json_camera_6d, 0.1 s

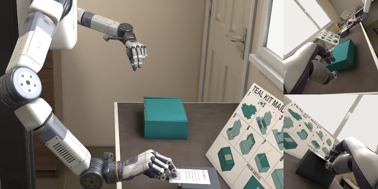R 83 228 1229, 87 47 15, 49 -81 -32, 2, tips 15 36 125, 24 54 126, 6 54 126, -10 40 66, -22 39 60. L -26 -125 1908, 17 97 -16, -33 21 92, 26, tips 15 -26 124, 24 -67 126, 7 -67 125, -10 -40 66, -21 -39 59. Base. Camera 720, 3 -94 -35
{"right": {"position": [0.083, 0.228, 1.229], "rotation": [0.032, -0.346, 0.938, 0.494, -0.810, -0.316], "gripper": 0.002, "thumb": [0.015, 0.036, 0.125], "index": [0.024, 0.054, 0.126], "middle": [0.006, 0.054, 0.126], "ring": [-0.010, 0.040, 0.066], "little": [-0.022, 0.039, 0.060]}, "left": {"position": [-0.026, -0.125, 1.908], "rotation": [-0.929, 0.101, -0.357, -0.330, 0.212, 0.920], "gripper": 0.026, "thumb": [0.015, -0.026, 0.124], "index": [0.024, -0.067, 0.126], "middle": [0.007, -0.067, 0.125], "ring": [-0.010, -0.040, 0.066], "little": [-0.021, -0.039, 0.059]}, "base": [0.000, 0.000, 0.000]}

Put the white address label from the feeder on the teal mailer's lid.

{"right": {"position": [0.084, 0.229, 1.229], "rotation": [0.031, -0.346, 0.938, 0.495, -0.810, -0.316], "gripper": 0.000, "thumb": [0.016, 0.049, 0.120], "index": [0.022, 0.049, 0.123], "middle": [0.006, 0.047, 0.122], "ring": [-0.010, 0.040, 0.063], "little": [-0.021, 0.039, 0.057]}, "left": {"position": [-0.025, -0.125, 1.908], "rotation": [-0.929, 0.101, -0.357, -0.330, 0.213, 0.920], "gripper": 0.025, "thumb": [0.015, -0.026, 0.124], "index": [0.024, -0.067, 0.126], "middle": [0.007, -0.067, 0.125], "ring": [-0.010, -0.040, 0.066], "little": [-0.021, -0.039, 0.059]}, "base": [0.000, 0.000, 0.000]}
